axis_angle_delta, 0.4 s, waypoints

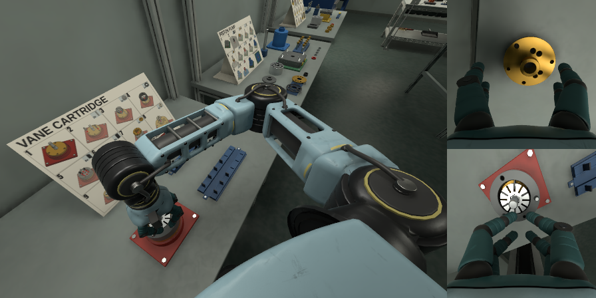R 321 -7 134, 1 0 -100, -7 -100 0, 13, tips 18 -14 131, 19 15 131, -19 15 131, -19 -14 131. L 305 535 47, 0 0 -100, 70 -72 1, 112, tips 18 66 131, 19 -66 132, -19 -66 132, -19 66 131. Base. Camera 115 -42 572, 53 -38 -76, -58 -81 0

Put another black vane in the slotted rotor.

right position: 5.7 -13.8 -2.7; rotation: -0.02 0.03 1.00 13.6; gripper: 1.3; thumb: 0.0 0.0 -0.1; index: 0.0 0.0 0.0; middle: 0.0 0.0 0.0; ring: 0.0 0.1 0.0
left position: 0.0 -0.1 0.1; rotation: 1.00 -0.01 -0.03 0.1; thumb: 0.0 0.0 0.0; index: 0.0 -0.1 0.0; ring: 0.0 0.0 0.0
base: 0.0 0.0 0.0
